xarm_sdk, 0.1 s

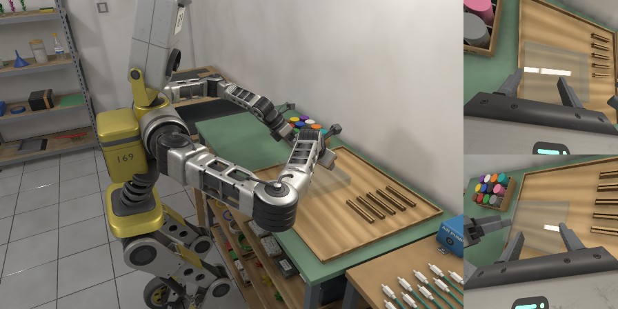R 518 -195 131, 55 45 -70, 42 -88 -23, 71. L 539 -28 88, 55 -30 -78, -16 -95 25, 71. Base. Camera -60 -932 705, 30 81 -51, 93 -37 -5
right.set_servo_cartesian([517.7, -194.8, 130.9, -161.8, -42.3, 12.9])
right.set_gripper_position(547)
left.set_servo_cartesian([538.9, -28.1, 88.3, 161.9, -34.9, 1.0])
left.set_gripper_position(547)
base.move(0.0, 0.0, 0.0)

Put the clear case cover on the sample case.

right.set_servo_cartesian([537.9, -201.4, 103.6, -162.1, -36.6, 3.1])
left.set_servo_cartesian([539.6, -28.5, 82.7, 161.9, -35.1, 1.0])
